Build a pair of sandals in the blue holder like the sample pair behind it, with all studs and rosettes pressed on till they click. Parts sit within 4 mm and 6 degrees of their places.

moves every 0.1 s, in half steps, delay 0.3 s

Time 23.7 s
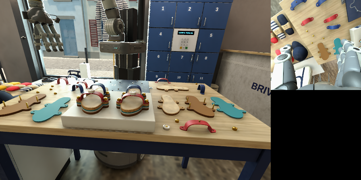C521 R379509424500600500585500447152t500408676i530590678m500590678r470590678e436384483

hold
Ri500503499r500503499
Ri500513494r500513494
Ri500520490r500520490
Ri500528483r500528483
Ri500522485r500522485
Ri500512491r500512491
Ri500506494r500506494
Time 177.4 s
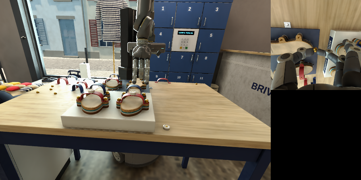C521 R503547420500599486494486401007t500483658i530595677m500513660r470602674e507389472

R419508543
R444516531
R471520516
R488512505
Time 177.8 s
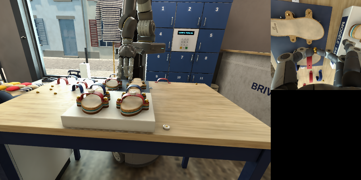C521 R483547431500599486494486401007t500483658i530595677m500513660r470602674e494388479

hold
hold
R500500500
hold
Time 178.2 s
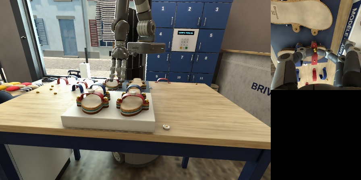C521 R477551435500599487494487401007t500483658i530595677m500513660r470602674e490390478

hold
hold
hold
hold
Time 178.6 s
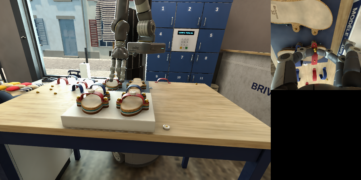C521 R477551435499599487494487401007t500483658i530595677m500513660r470602674e490390478

hold
R500518500498500500500
R500534502
R500532500
R500520500
R502512502
R500510500
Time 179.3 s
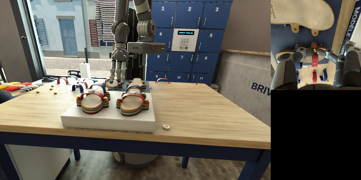C521 R477555435500599486493486401007t500483658i530595677m500513660r470602674e487394474

hold
R500502500
hold
hold
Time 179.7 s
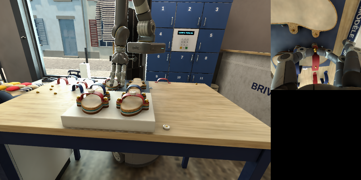C521 R477558435499599486493486401007t500483658i530595677m500513660r470602674e486395472

Rt500505497m500492496r500505497
Rt500502499m500497499r500502499
Rt500499500m500501500r500501500
Rt500497500m500502500r500499500
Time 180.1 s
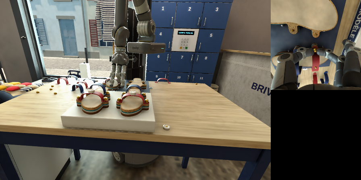C521 R477558435499599486494486401007t500483658i530595677m500513660r470602674e486395472

Rt500496500m500504500
Ri500509496m500506500r500507496
Ri500517491m500504500r500514491
Ri500518489r500517488
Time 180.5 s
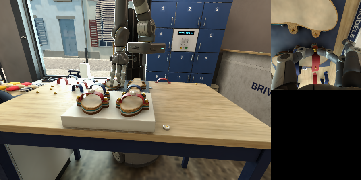C521 R477558435499599486494486401010t500481658i530595677m500514661r470601674e486395472

Ri500514491
Ri500512491r500506495
Rt500501500i500511491r500505496
Rm500500499r500505496
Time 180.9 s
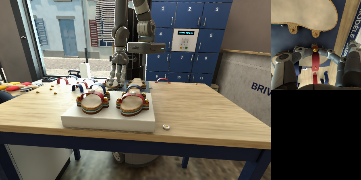C521 R477558435499599486494486401016t500479658i530613666m500518661r470616664e486395472

Rr500505496
R500498500i500505496r500505496
R500484500r500504496
R498468498500500498500i500504496
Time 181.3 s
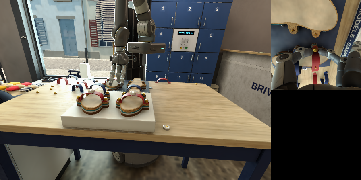C521 R477558435499599486494486401015t500480658i530620661m500518660r470621661e486395472

R489454493500498494500i500502498r500504497
R475450484499498492500r500505496
R456458471497498488500r500503497
R443472460497498484500
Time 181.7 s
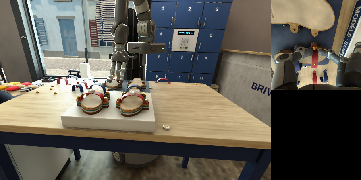C521 R476552434501599486494486401015t500480658i530624657m500518660r470622660e486391478

R428486450499496482500r500501499e437528509
R419494440496496480500e441540485
R420498432496496478500e447546466
R428500425496496478500e456554451
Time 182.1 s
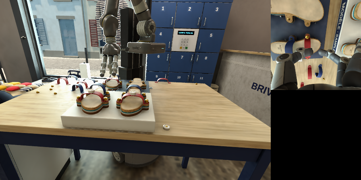C521 R464545426512598484495485401015t500480658i530625657m500518660r470622659e476393484

R437502419496496480500r500502498e458560447
R445500414496496480500e450568454
R453500409496498478500e448576458
R460500407496498478500
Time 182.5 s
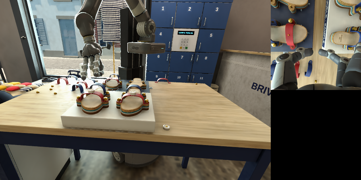C521 R448545409528594483496484401015t500480658i530625657m500518660r470624658e466405475

R470502406496498480500
R479506409497498484500
R484518423497498486500
R487532437497498488500
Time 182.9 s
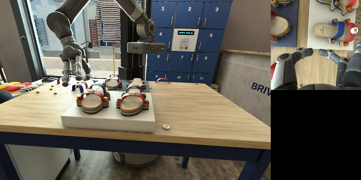C521 R440545388544588483495483402015t500480658i530625657m500518660r470623659e455424464

R490548455497500488500
R492558471497500490500
R495554484497500492500
R500542494
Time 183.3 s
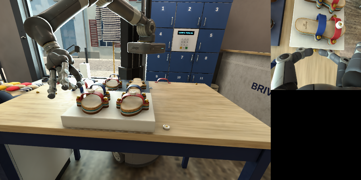C521 R437551374553583483495483402015t500480658i530625657m500518660r470623659e451445455

R502522500498500498500
R500506500
hold
hold
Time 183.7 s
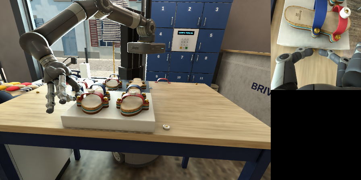C521 R437561372557580483495482402015t500480658i530625657m500518660r470623659e449456453

hold
hold
hold
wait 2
R498522504
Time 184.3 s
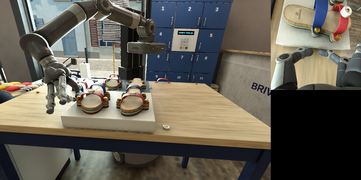C521 R436561372557580482495482402015t500480658i530625657m500518660r470623659e449456453

R498540506
R498540506
R498524502
R500510500
hold
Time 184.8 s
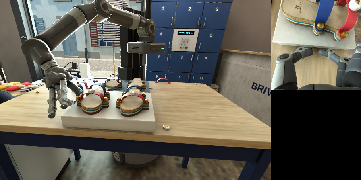C521 R436567373557580482495482402015t500480658i530625657m500518660r470623659e448461453

hold
Rt500504500m500496500r500502498
Rt500505500m500495500
hold
Rt500504500m500495500
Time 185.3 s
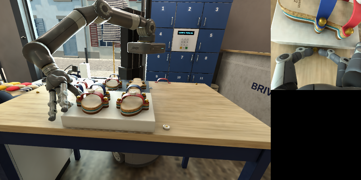C521 R436569373557580482495482402015t500480658i530625657m500518660r470623659e448462452

Rt500504500m500495500
Rt500500499m500499499r500502498
Rt500502498i500496503m500495497r500500499
Rt500504496i500493506m500492494r500496503
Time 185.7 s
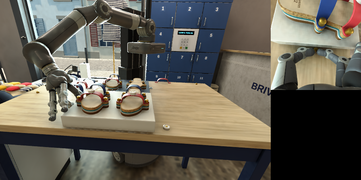C521 R436568373557580482495482402006t500484658i530625657m500513660r470622659e448462452

Ri500493506m500493496r500493505
Rt500503499i500492506m500496499r500496503
Ri500492506m500498500r500499501
Rt500503500i500492506m500497500r500501499
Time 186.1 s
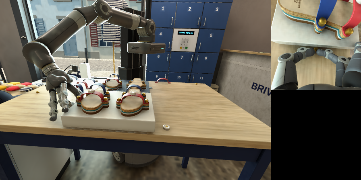C521 R436568373557580482495482402000t500486657i530620660m500508657r470616664e448462452

R500502502t500504499i500492506m500495499r500501499
R500502502502500502500t500504498i500495504m500495498
Rt500500499i500497502m500499499r500503498
Rt500495500i500503497m500507501r500509493
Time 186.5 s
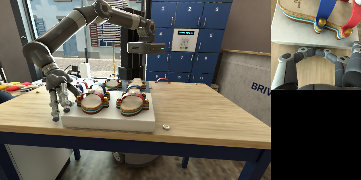C521 R436568373557580482495481402000t500487657i530617663m500507657r470611668e448462453

R500504502502500500500t500491501i500505496m500512502r500511491
Ri500506495m500511502
R500500500t500494501i500507494r500507494
hold
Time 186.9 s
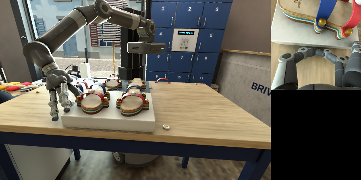C521 R436568373557580482495481402001t500485657i530618662m500510658r470616664e448462453

Ri500502498r500502498
Rt500498500m500501500
Ri500499501
hold
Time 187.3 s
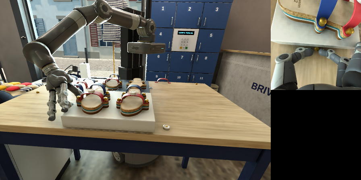C521 R436569373557581482495482402017t500479658i530625656m500519660r470624657e448462452

Rt500500501
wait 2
R502500498504502498500
R502498496506506494500
R502498496507508491500
R500498498509506489500
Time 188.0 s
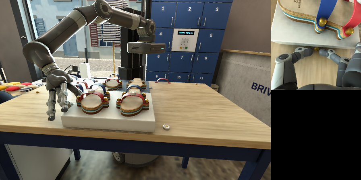C521 R436568373557580483494483402018t500478658i530625657m500520660r470625657e448463452

R502498498509506489500
R502500496507506491500
R500502498506504496500
R500508502
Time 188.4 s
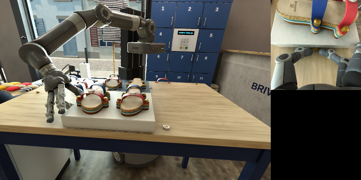C521 R436568372562577484488490401018t500478658i530625656m500520660r470625657e449469451

R500508502
R502508500i500498502
hold
Ri500497503
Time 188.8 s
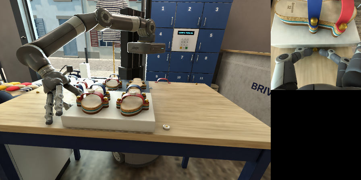C521 R436569372563576485486492401018t500478658i530626655m500520660r470625656e449472450

Rr500499501
hold
Ri500499501
Rt500500499
hold
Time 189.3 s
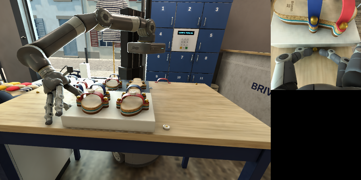C521 R436569372563576484485491401018t500478658i530626656m500520660r470625656e449472451

R504502502i500499500
Rt500504500i500497502m500496500
R504502502t500505500i500498502m500495500r500499501
Ri500499501
Rt500504500m500495500
Rt500503500m500495500
Rt500503500i500499501m500495500r500499501
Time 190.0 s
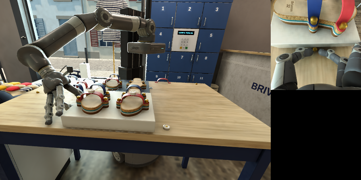C521 R436569372563576484485491402011t500481658i530625656m500516660r470625656e449472451

Rt500499500m500499500
Rt500501498i500498502m500496497r500496503
Rt500503498i500493506m500494496r500493506
Rt500503498i500490509m500495497
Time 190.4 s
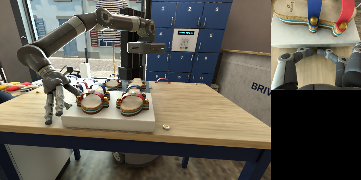C521 R436569372563576484485491401006t500483658i530626656m500513661r470625656e449472451

Rt500504498i500491508m500495498r500493506
Rr500493506
Rt500502500i500491508m500497500r500492506
Rt500503499i500490508m500497499
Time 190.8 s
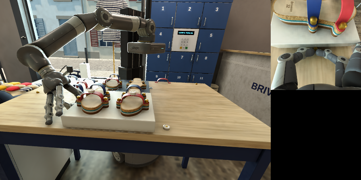C521 R436569371563576483485491402000t500485657i530624658m500508658r470624658e449472451

R506506506i500490508m500497499r500492506
Rt500503499m500497499
Ri500492506r500492506
Rt500501501m500500501
hold
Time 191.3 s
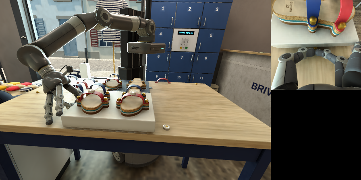C521 R436568371563576483484491402000t500487656i530622659m500507658r470621659e449471451

R500500500500500500500
Rt500501500m500499500
Ri500492506r500494504
Ri500492505r500495504
Ri500493505m500498499
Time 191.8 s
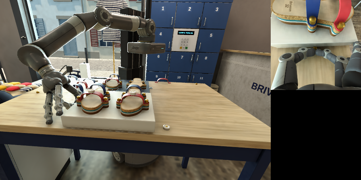C521 R435568371563576481483489402000t500487658i530618663m500508659r470617662e448470452

Ri500495504r500498502
Rt500498500i500499501m500502500r500501500
Rt500494500i500505496m500508501r500504497
Rt500492501i500505496m500511501r500505496
Rt500493500i500506495
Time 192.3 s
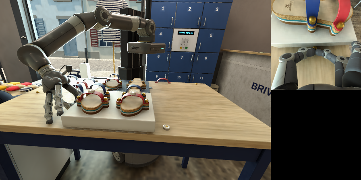C521 R435568371563576481483489402000t500487658i530617664m500508659r470618663e448470452

Rt500496500i500506495r500505495
Ri500505495r500505496
Ri500502498r500504496
Rr500501499
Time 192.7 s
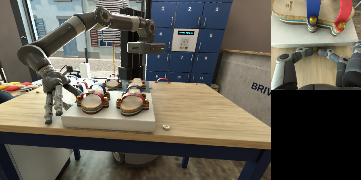C521 R436568371563576482484490402015t500479658i530623658m500518660r470623659e448471451

Ri500497502r500499501
Ri500497502
hold
Ri500499501
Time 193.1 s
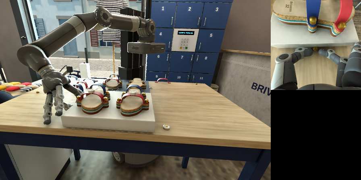C521 R436568371563576482484490402017t500479658i530622659m500519660r470626656e448471451

Ri500502498
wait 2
Ri500503497
Ri500504496
Ri500505495
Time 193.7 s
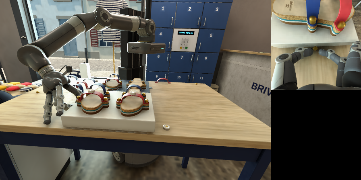C521 R435568371563576482483490402017t500479658i530620661m500519660r470625657e448471451

Ri500505494
Ri500505494
Ri500505493
Ri500506493
R504500502498500500500i500506492
R506502502498502498500i500507491
R506502504498502498500i500507491
R504502504498502500500i500508489
R502500504i500509488
R501500508i500506493
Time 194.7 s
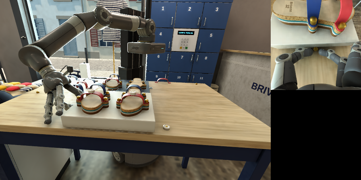C521 R436569371563575480482489402017t500479658i530623659m500519660r470625657e448469452

R501500512i500500499
R501500518i500498502
R502500524
R502498530t500499501i500497503
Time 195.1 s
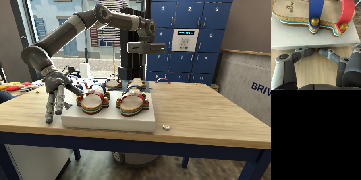C521 R437569373563575479481489402016t500479657i530627655m500519660r470625657e447466453

R503498536i500498502
R501500542i500499501
R504500546500500498500
R502498546i500500499
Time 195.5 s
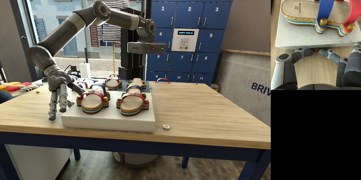C521 R437569378563575479481488402016t500479658i530622659m500519660r470625657e445460457

R502498546i500504496
R502500546i500504496
R504500546i500501499e501472510
R503498544i500503497e508472499
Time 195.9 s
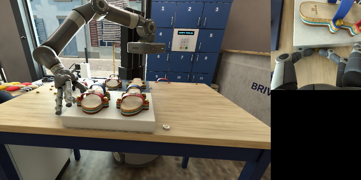C521 R437569388563574478481488403017t500479658i530621661m500519660r470625657e442453463

R503498538e510476497
R503500534i500503497e510482495
R502500528i500504497e510484495
R502500522i500505495e508488495
